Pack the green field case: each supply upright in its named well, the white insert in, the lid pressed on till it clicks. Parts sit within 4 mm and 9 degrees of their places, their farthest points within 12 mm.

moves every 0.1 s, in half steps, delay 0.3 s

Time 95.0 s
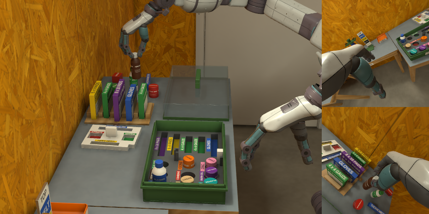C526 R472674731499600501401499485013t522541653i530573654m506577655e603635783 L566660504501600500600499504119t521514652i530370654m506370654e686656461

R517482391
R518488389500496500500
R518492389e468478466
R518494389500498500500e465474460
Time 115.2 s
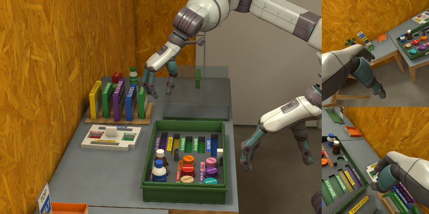C526 R497681653501600501408501460029t521533653i530583655m506583655e580626761 L566660504501600500600499504119t521514652i530370654m506370654e685657461

R471498606e541512541
R469496606502502500500
R471496608
R471500608500502500500e532518530
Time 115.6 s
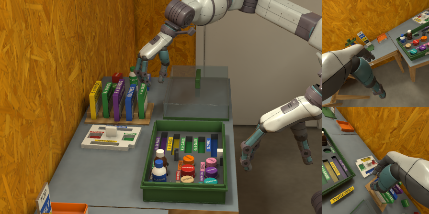C526 R491679676501600500408501461029t521533653i530583655m506583655e590631772 L566660504501600500600499504119t521514652i530370654m506370654e685657461

R471500608e530512526
R471498606500502502500e525514522
R471500606e523516520
R471500606e519510515
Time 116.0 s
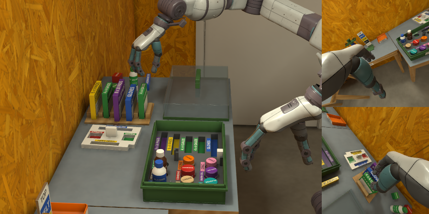C526 R484679699501600500408501462029t521533653i530583655m506583655e597635779 L566660504501600500600499504119t521514652i530370654m506370654e685657461

R471502608502502500500
R471504608
R471510608500502500500
R471512604e506510504
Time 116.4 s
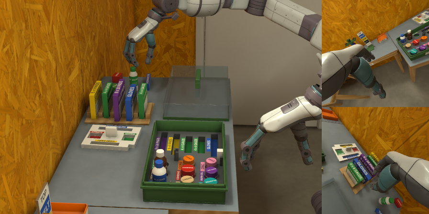C526 R478679722500600500407500463029t521533653i530583655m506583655e602638784 L566660504501600500600499504119t521514652i530370654m506370654e685657461

R474520594e502510502
R477524579502502502500e498508500
R484532557e498514502
R489536537e496514500
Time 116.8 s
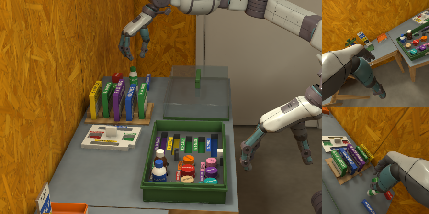C526 R471681745501600499407500463029t521533653i530583655m506583655e603641785 L565660504501600500600499504119t521514652i530370654m506370654e685657461

R495530520
R498524506
R500510500
R500506498
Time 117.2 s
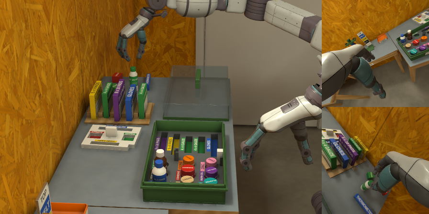C526 R468688756500600500407500464029t521533653i530583655m506583655e603643785 L566660504501600500600499504119t521514652i530370654m506370654e685656461

hold
hold
hold
R500514500
